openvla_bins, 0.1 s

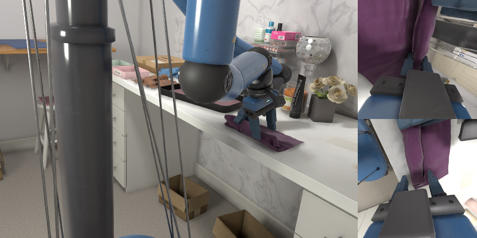R 257 34 965, 21 86 47, 83 -41 38, 54. L 207 14 1071, -64 76 -13, -56 -58 -59, 25. Base. Camera 1126, 6 -94 -32

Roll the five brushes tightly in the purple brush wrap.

129 130 129 126 127 130 145 128 128 128 128 128 128 63 128 128 128
